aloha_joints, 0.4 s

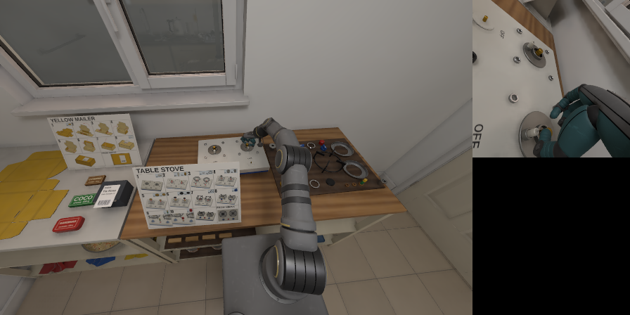R joints 12 63 10 53 33 45 -85, 672 17 110, 11 -3 -99, 60 80 4, 10, tips 14 23 90, 15 56 91, 5 37 62. Torso joints 584. Base. Head -6 49. Camera 18 151 753, 66 -7 -75, -10 -100 0
[0.213, 1.100, 0.176, 0.918, 0.580, 0.790, -1.476, 0.13, 0.014, 0.023, 0.090, 0.015, 0.056, 0.091, 0.005, 0.037, 0.062, 0.584, 0.000, 0.000, 0.000, -0.099, 0.851]

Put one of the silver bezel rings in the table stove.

[0.213, 1.096, 0.174, 0.917, 0.578, 0.795, -1.473, 0.19, 0.014, 0.017, 0.098, 0.014, 0.064, 0.100, 0.005, 0.038, 0.073, 0.584, 0.000, 0.000, 0.000, -0.100, 0.850]
